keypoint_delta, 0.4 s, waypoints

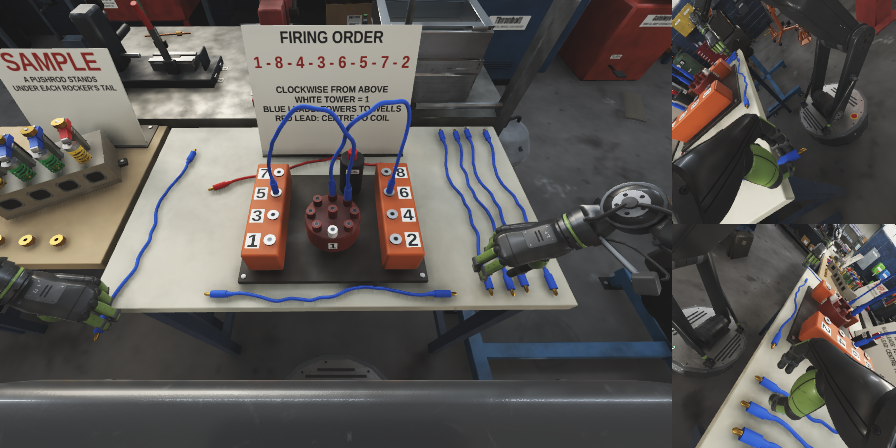R 320 517 218, 1 100 1, -100 1 0, 40, tips 15 19 124, 24 74 125, 6 74 125, -10 40 66, -21 39 59. L -457 561 135, 0 100 -4, -100 0 6, 10, tips 15 -33 124, 23 -58 126, 6 -58 125, -10 -40 61, -21 -39 55. Base. Head 0 57. Camera 1428, 0 84 54, 100 0 0

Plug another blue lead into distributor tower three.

R500500500500500500500500500t500500500i500501500m500500500r500500500l500500500 L505488498511501506491501507t504468485i497518492m499516492r500500497l500499497 B500500500
